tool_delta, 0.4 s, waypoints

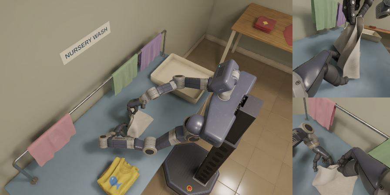R -68 1220 802, -11 97 -24, -95 -3 31, 0, tips 14 39 124, 26 48 125, 6 45 123, -10 43 56, -22 42 51. L -92 1370 744, 72 69 12, 8 9 -99, 56, tips 15 -12 124, 24 -81 125, 6 -84 125, -10 -40 66, -21 -39 60. Base. Camera 2218, 2 79 61, 100 -3 0

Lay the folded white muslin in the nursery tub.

R500500500t502514495i496492497m500497499r500500500l501499500 L500498500500500500486t500493500i500508500m500508500r500500500l501500499 B500500500
